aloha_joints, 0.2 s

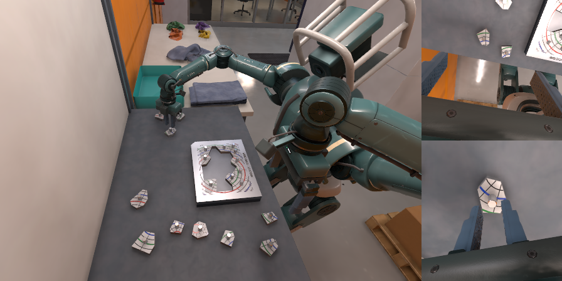R joints 100 39 -109 77 -79 78 -20, 555 -256 64, 1 1 -100, -82 57 0, 26. L joints 6 124 28 118 -43 99 -141, 285 304 325, 0 0 -100, 0 -100 0, 110. Torso joints 373. Base. Camera 502 551 693, -14 -72 -68, -99 13 6
[0.101, 2.168, 0.495, 2.065, -0.754, 1.727, -2.453, 1.00, 1.742, 0.689, -1.906, 1.337, -1.385, 1.368, -0.354, 0.24, 0.373, 0.000, 0.000, 0.000]

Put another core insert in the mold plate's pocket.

[0.100, 2.167, 0.494, 2.067, -0.755, 1.726, -2.452, 1.00, 1.735, 0.691, -1.896, 1.340, -1.393, 1.371, -0.350, 0.24, 0.374, 0.000, 0.000, 0.000]
